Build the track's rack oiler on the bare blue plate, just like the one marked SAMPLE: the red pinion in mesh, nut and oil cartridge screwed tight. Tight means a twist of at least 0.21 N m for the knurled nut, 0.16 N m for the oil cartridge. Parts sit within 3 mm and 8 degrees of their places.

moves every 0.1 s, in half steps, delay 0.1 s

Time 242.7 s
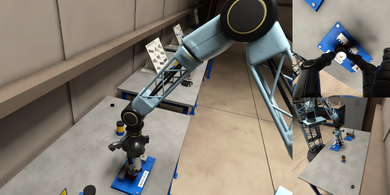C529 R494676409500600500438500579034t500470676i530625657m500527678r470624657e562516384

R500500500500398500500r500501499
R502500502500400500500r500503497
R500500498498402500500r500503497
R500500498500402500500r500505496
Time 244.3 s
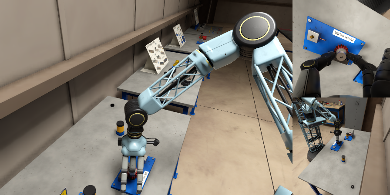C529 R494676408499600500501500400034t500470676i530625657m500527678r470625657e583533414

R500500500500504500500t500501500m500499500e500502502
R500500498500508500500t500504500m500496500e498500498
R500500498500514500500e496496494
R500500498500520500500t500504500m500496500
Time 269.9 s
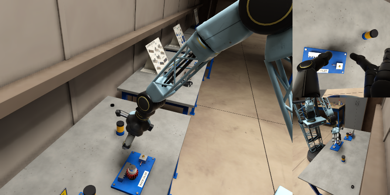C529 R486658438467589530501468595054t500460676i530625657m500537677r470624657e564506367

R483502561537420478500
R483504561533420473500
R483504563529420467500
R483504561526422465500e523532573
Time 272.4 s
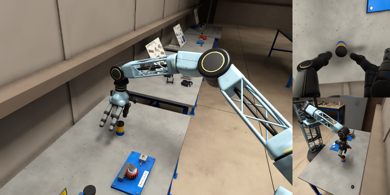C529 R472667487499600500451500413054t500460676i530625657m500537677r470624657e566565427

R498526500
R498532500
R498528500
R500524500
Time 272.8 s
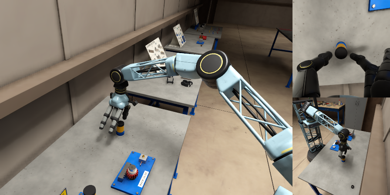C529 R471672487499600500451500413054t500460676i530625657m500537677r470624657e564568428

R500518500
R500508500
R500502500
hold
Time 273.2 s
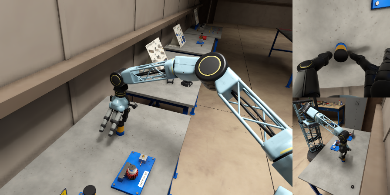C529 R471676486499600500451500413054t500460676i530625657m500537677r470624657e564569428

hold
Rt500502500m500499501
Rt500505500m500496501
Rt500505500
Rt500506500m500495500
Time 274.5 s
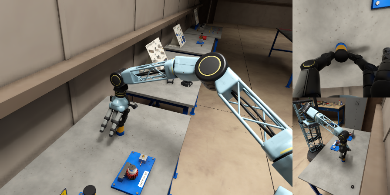C529 R471676487499600500451500413037t500469676i530619661m500529678r470619662e564569429

R500496500i500492506r500494505
R500488500i500492505r500495503
R502476498i500492505r500497502
R504464496500494500500i500492505r500496502
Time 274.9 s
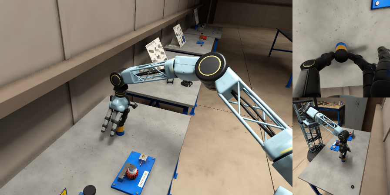C529 R471674487499600500451500413037t500470676i530609669m500530678r470609669e565568428

R506454490500488500500i500492505r500495503
R513454473500478498500i500492505
R522458455500468498500i500493503r500495503
R530468443500464500500
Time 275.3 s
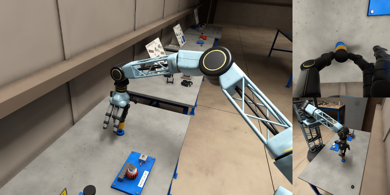C529 R473665482500600500462500407037t500470676i530600674m500530678r470604672e569559426

R535474439498464500500e552452496
R533480435498464500500i500498501
R533484435498464500500
R535486433498464500500
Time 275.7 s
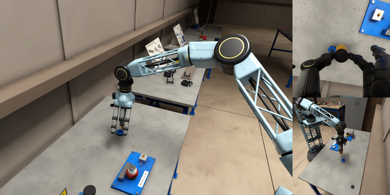C529 R481660467499600501492501400037t500470676i530595676m500530678r470601674e580548424

R537486434498462498500
R535490435498462500500
R533492435498464500500e542474492
R535494433498464500500e540476492
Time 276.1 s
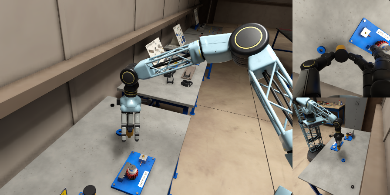C529 R489658453499600501521501402037t500470676i530595676m500530678r470601674e590540421

R535496433498464498500e536476490
R535498433498464498500e534478489
R533500435498464500500e534480491
R533504439498466500500
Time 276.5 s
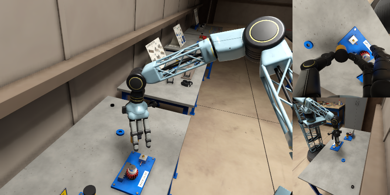C529 R497657439499600500547501412037t500470676i530595676m500530678r470601674e597534419

R528506447498470500500
R520510463498476500500
R513510477500482498500
R507508488
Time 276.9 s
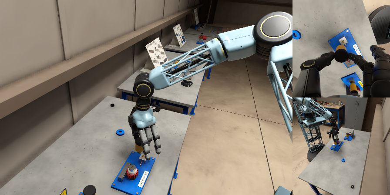C529 R501659431499600500561501421037t500470676i530595676m500530678r470601674e601532418

R502504494498498500500
R500502498
hold
R500500498
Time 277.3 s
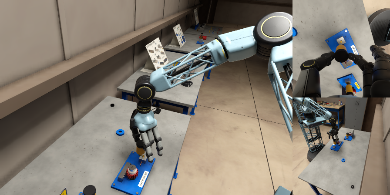C529 R502660429500600500563500423037t500470676i530595676m500530678r470601674e601533418

hold
hold
hold
hold
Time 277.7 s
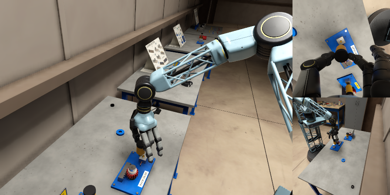C529 R502660429500600500563500423037t500470676i530595676m500530678r470601674e601533418

R502500502
R504502504
R506502506
R508502506
R508504506
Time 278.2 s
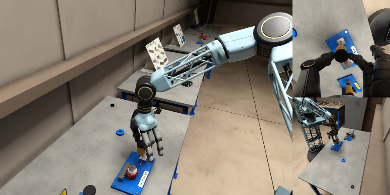C529 R503661430500600500563500423037t500470676i530595676m500530678r470601674e602533418

R508504506
R508504506
R508502506
R508502506
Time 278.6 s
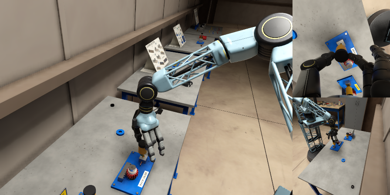C529 R505662432500600500563500423037t500470676i530595676m500530678r470601674e603533419

R508504506
R506506504
R504508504
R502508502
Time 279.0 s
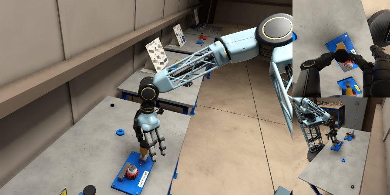C529 R506663433500600500563500422037t500470676i530595676m500530678r470601674e604534419

R500508500
R500510500
R500510500
R500510500
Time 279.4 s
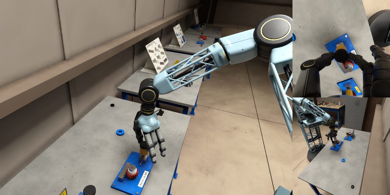C529 R506665433500600500563500422037t500470676i530595676m500530678r470601674e603535420

R500508498
R500506498
R500498500
hold
R500500498
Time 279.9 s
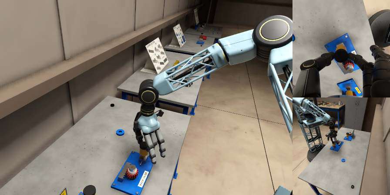C529 R506666433500600499563500422037t500469676i530595676m500529678r470601674e603535420

hold
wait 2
R500500498502518500500t500507498m500489497
R500500498502542500500t500501500m500499500
R500500498502566500500t500501500m500499500
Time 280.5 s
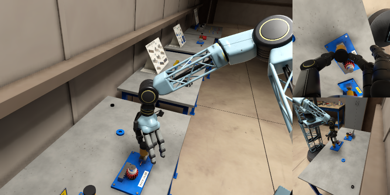C529 R506666433500600500551500414038t500468676i530595676m500529678r470601674e601533418

R500500498500584500500t500501500m500499500
R500500498500592500500m500499500
R500500498500594500500e473472469
R502500498500594502500
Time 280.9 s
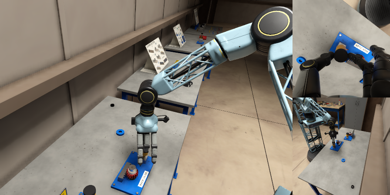C529 R506666433500600500495500400040t500467676i530595676m500530678r470601674e595526411

R502500500500592502500t500503499
R500500498500592500500m500498499
R500500498500596500500t500504499
R500500498500596500500
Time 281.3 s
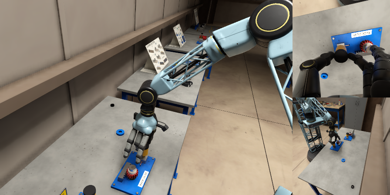C529 R506666433500600500425500434040t500467676i530595676m500530678r470601674e588520403

R500498500500596500500t500503499i500523487m500499500r500516489
R498500500500598500500t500504499i500528482m500494499r500522485e469484471
R498500498500598500500t500507498i500516489m500489497r500512491
R500500500500598502500t500509498i500502499m500487497r500496502
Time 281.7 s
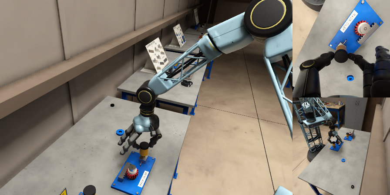C529 R506666433500600500400500493039t500467676i530617664m500530678r470617663e580517396

R500498498500596500500t500508498i500496503m500488497r500492506
R500498498500596500500i500497502m500489497r500492505
R500500500500598500500t500506499i500495503m500490498r500492505
R500500498500598500500t500505499i500494504m500492498r500492505
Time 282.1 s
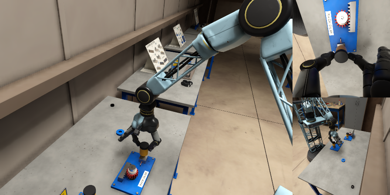C529 R506666433500600500421500562038t500468676i530612667m500530678r470609669e573514389

R500500498500596500500t500504499i500495503r500492504
R500500498500596500500t500503499i500496502m500493498r500495503e473494471
R500500498500598500500t500502499i500499500m500494498r500499500
R502500500500598500500r500504498
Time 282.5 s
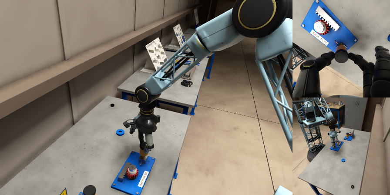C529 R505666433500600500484500599039t500469676i530605671m500531678r470601673e567513382

R502500498500600500500t500504499i500499500m500490498
R502500498500602500500t500506499i500495502m500487497r500499501
R502500498500602500500t500508498i500493504m500484496r500495503
R502500498500602500500t500507498i500493504m500486496r500493504e469500471
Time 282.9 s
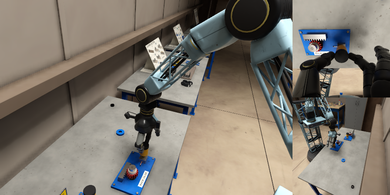C529 R506666433499600500557500582038t500469676i530603672m500530678r470603672e560513375

R502500496500602500500t500506498i500494503m500488497r500494503
R502500496500602500500t500505499m500490498
R500500496500602498500m500491498
R500500496500600498500t500504499m500492498e467506471
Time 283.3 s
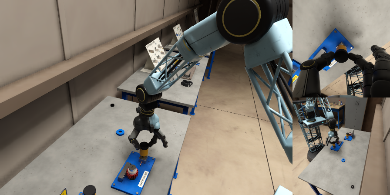C529 R506666434499600501598501519038t500468676i530596676m500530678r470596676e553513369

R500502496500598500500i500502499r500502499
R502502496500598500500t500503499i500504498m500493498r500504498
R500500494500596500500i500506497r500506497
R500500496500586500500t500504499i500506497r500505497
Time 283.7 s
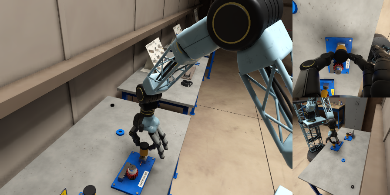C529 R506666433500600501579501439039t500467676i530599674m500529678r470600674e546515362

R500502496500552500500t500506499i500502499m500491498r500502499
Rt500507498i500498501r500497501
Ri500495503m500490497r500495503
Ri500495503r500495503
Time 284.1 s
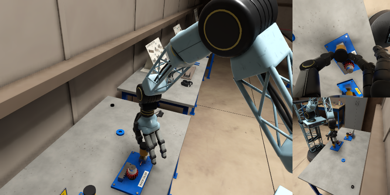C529 R506666433500600501563501422038t500467676i530600673m500529678r470600673e544515360

Rt500505499i500498501m500494498r500498501
R500500498498490500500t500501500i500502499m500498500r500501499
R500500500498480500500t500499500i500503498m500501500r500503498e496504498
R500502500500462500500
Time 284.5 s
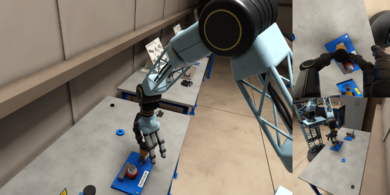C529 R506666433500600500566500425040t500467676i530598675m500529678r470598675e543516360

R500502500500442498500t500499500m500501500
R504500502500422498500t500499500m500501500
R502500502500408500500t500496500m500503500
R500500498500402500500t500496500m500504500
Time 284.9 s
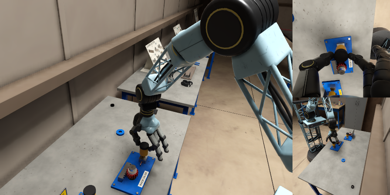C529 R506667434500600501594500465043t500465676i530600673m500531678r470600674e548515364

R500498500500402500500t500497500i500507496r500507496
R500498502500402500500t500499500i500516491r500516491
R502500502500402500500i500518488r500519488
R500500500498402500500t500501500i500514490r500515489
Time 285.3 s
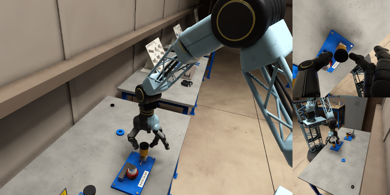C529 R506666434500600501589499546049t500462676i530614666m500535678r470614666e554513370

R500500500498400500500i500509492r500509492
R500500500500398500500i500506495r500506495
R500500500500398500500i500504497
R500498500500398500500
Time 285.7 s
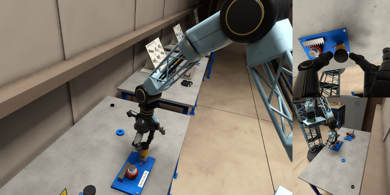C529 R506667433500600501531499595049t500463676i530624657m500535678r470624657e561513377

R500500500498400500500e536502536
R500500500498400500500
R500500500500402500500
R500500500500404500500
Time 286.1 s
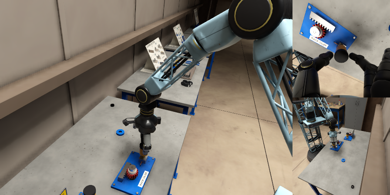C529 R506666434500600500465500594049t500463676i530625657m500535678r470624657e568513384

R500500498500404498500
R500500500500404498500e534508536
R500500500500404500500
R502500500498402500500
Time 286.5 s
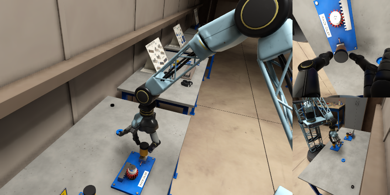C529 R505666433500600501411500546049t500463676i530624657m500535678r470624657e575515391

R502500500498402500500
R500500500500404500500
R500500500500404500500
R500500498500404498500
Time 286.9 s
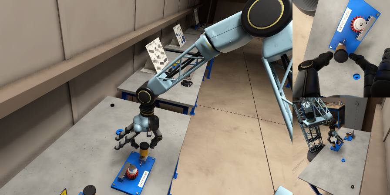C529 R506666433500600501404500474049t500463676i530624657m500535678r470624657e582517398

R500502500500404498500
R500500500500416500500
R502500500500452500500
R500500500
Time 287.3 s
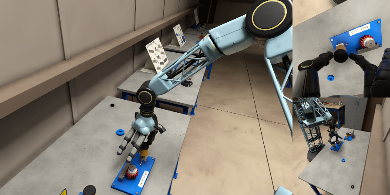C529 R506666433500600501440500420049t500463676i530624657m500535678r470624657e587520403

hold
hold
R502500500500504500500t500503500m500498500
R502500500500508500500t500505500m500495500
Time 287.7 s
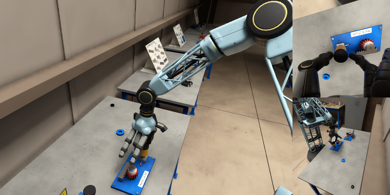C529 R506667433500600501440501420048t500463676i530624657m500535678r470624657e587520403

R502500500500514500500t500505500
R500500500500520500500t500502500m500498500e500498500
R500500500500534500500t500506498i500498501m500493498r500497502
R500500500500550500500t500510497i500495505m500486496r500493506
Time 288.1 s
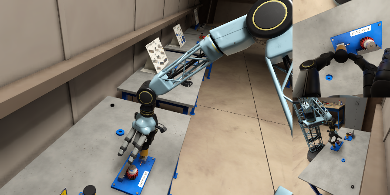C529 R506667433500600501428501431040t500467676i530624658m500531678r470623658e586520402

R500498500500572502500t500512497i500493506m500483495r500492506
R500498500500590502500t500510497i500492506r500492506
R500498500500598500500t500511497i500492506m500485496r500492506
R500498500500600500500t500509498i500492506m500487497r500492505
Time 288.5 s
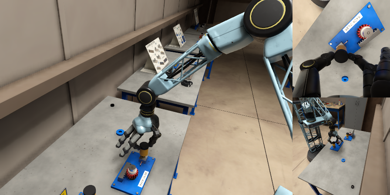C529 R506667433500600501403500477037t500469675i530616664m500529677r470615665e580517396

R500498502500600500500t500508498i500492505m500488497r500492505
R500498502500598502500t500507498i500492505m500489497r500492505
R500498502500598502500i500492505m500490497r500492505
R502498502500598500500t500506499i500492505r500492505
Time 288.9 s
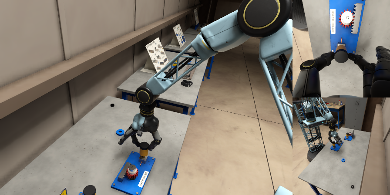C529 R506667433500600500414500550038t500469676i530606671m500530678r470605671e573514389

R502498502500598500500i500493504m500491498r500492504
R502498500502600500500i500496502e471494471
R502500500502600500500
R502500500500598500500t500505499i500498500m500492498r500498501
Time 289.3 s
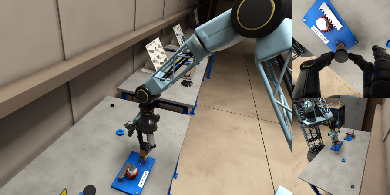C529 R506667433500600501481499598038t500468676i530599675m500530678r470596676e566513382

R502500500500598500500t500504499i500499500m500494498r500500499
R502500500500600500500i500501499r500503499
R502498500500600500500t500504499i500505498m500495499r500506497
R502500500500598500500i500506497m500494499r500507497
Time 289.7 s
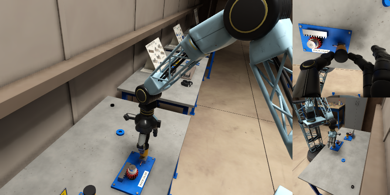C529 R506667434500600500545500589039t500468676i530598675m500530678r470598675e559513375

R502500500500598500500t500505499i500503498m500493498r500504498
R502500498502598500500r500501500
R502500498502598500500i500499500m500494499
R502500498500598500500m500495499r500499500e471506471
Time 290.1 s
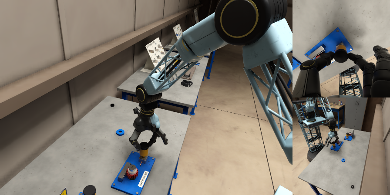C529 R506667434499600501594500534038t500467676i530602672m500529678r470603673e552513368

R500500498500600500500t500505499i500501500
R500500500500600500500r500501499
R500500498500598500500t500504499i500503499m500496499r500503498
R500500500500598500500i500503498r500504498
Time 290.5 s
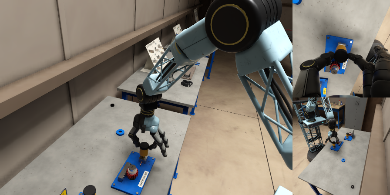C529 R506667434499600501588501452039t500467676i530604672m500529678r470603672e545515362

R500500500500596500500i500504498r500505497
R500500500500564500500i500503498e479508481
R500498500500526500500
Rm500495499
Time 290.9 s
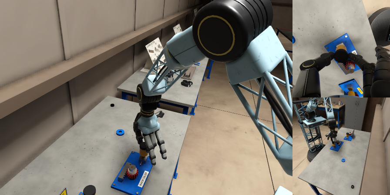C529 R506667434499600500556501417039t500467676i530607670m500530678r470607670e540517357

Rt500505499i500499500r500499501
Rt500504499i500499501
R502500500500492500500t500502500m500498500r500499500
R502500500500484500500t500499500i500501500m500501500r500500499e498502498
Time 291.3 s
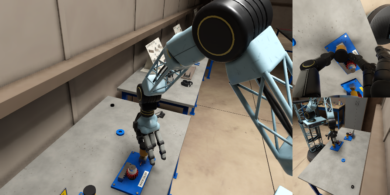C529 R506667434500600500556501417039t500468676i530607670m500530678r470607670e540517357

R502500500500468500500r500501499e496502496
R500500500500450498500t500499500m500501500
R500500500500430498500t500499500m500501500
R502500500500412500500t500497500m500503500
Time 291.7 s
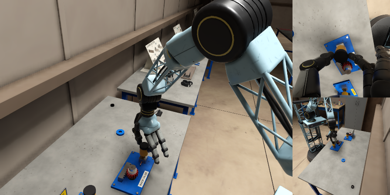C529 R506667434500600500578500437042t500466676i530608670m500531678r470607669e542517359

R500498500500402500500t500496500m500504500
R500498500500400500500t500496500
R500500500500400500500t500498500i500505496r500506497
R500500500500400500500i500511492r500510494
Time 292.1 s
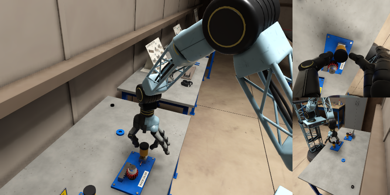C529 R506667434500600501599500516050t500462676i530608669m500535678r470609668e549514365

R500498500498400500500t500501500i500513490r500512492
R500498500498398500500i500511492r500510492
R500500502500398500500i500507494r500507494
R500500500500400500500
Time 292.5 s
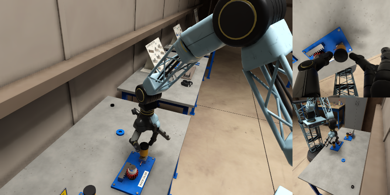C529 R506667434500600501567499574050t500462676i530622659m500535678r470621660e556513372

R500500498500400500500i500501499r500505496e538498536
R500500500498400500500i500503497
R502498500498400500500i500503497r500503497
R500500500500400500500i500505496
